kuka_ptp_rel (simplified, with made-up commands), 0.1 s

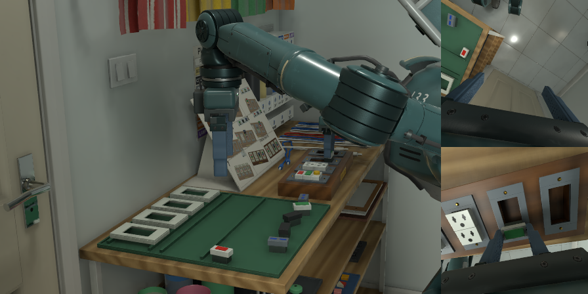R joints 114 114 -109 88 -100 92 -10, 217 -663 894, 1 0 -100, -27 -96 -1, 43. L joints 116 42 -92 92 -70 104 -128, 462 207 1122, 0 0 -100, 0 100 0, 110. Torso joints 369. Base. Camera 373 1166 1396, 9 -96 -26, -100 -9 -3

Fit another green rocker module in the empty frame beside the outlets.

R: PTP_REL {A1 -0.07, A2 0.01, A3 -0.28, A4 -0.03, A5 0.03, A6 -0.34, A7 0.01}
R: GRIP(33.2)
